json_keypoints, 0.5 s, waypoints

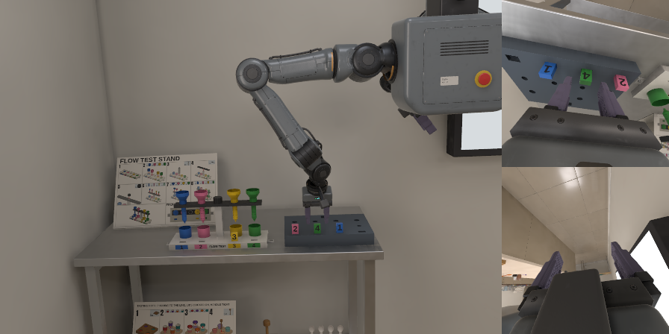R 214 -22 367, -11 -57 -81, 98 -18 0, 94. L 109 390 92, 37 -4 -93, 9 100 0, 50. Camera -1440 618 606, 98 -1 -20, -2 -100 -5
{"right": {"points": [227.0, 46.3, 464.6, 157.8, -11.7, 367.2, 269.8, -32.8, 366.8]}, "left": {"points": [64.5, 394.4, 203.1, 112.5, 425.0, 91.8, 106.3, 355.3, 91.9]}}

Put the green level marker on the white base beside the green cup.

{"right": {"points": [226.9, 46.3, 464.6, 157.7, -11.7, 367.2, 269.8, -32.7, 366.8]}, "left": {"points": [71.1, 393.6, 176.0, 119.1, 424.2, 64.7, 112.9, 354.5, 64.9]}}
